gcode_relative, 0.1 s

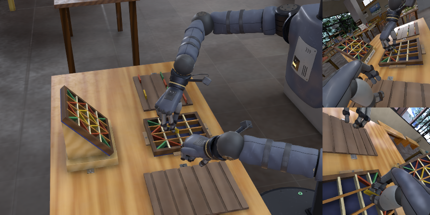R 564 -34 54, 1 1 -100, 72 70 2, 1, tips 15 37 124, 25 52 126, 6 54 125, -10 43 56, -22 42 51. L 541 203 92, -1 -34 -94, -58 77 -27, 24, tips 15 -27 124, 24 -66 125, 6 -66 126, -10 -40 66, -21 -39 60. Base. Camera 832 1222 929, -16 -84 -53, -98 20 -3

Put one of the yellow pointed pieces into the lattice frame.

T1 G91 G1 X0.2 Y-0.1 Z-0.8 A0.0 B0.0 C0.0 S0.0
T2 G91 G1 X0.0 Y0.0 Z0.0 A0.0 B0.0 C0.0 S23.7
